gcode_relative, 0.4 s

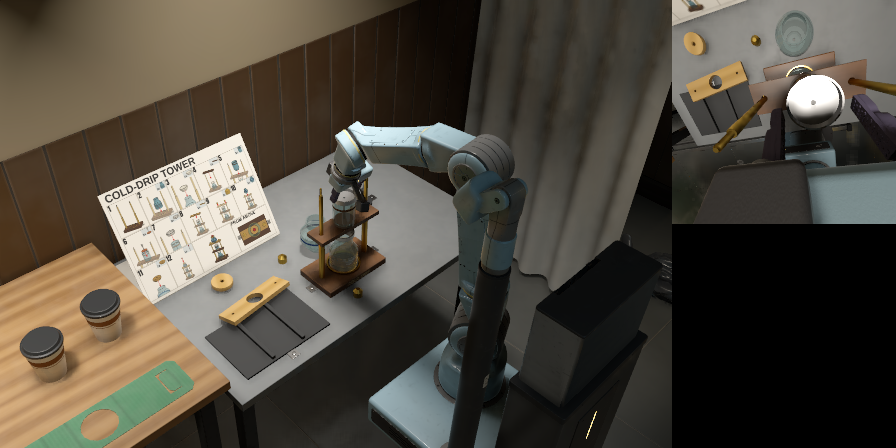R 494 26 259, 36 -1 -93, -1 -100 0, 67. Base. Camera -513 946 1285, 57 -52 -63, -67 -74 0

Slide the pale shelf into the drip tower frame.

G91 G1 X-30.6 Y38.6 Z18.4 A2.6 B3.8 C-8.1 S66.6
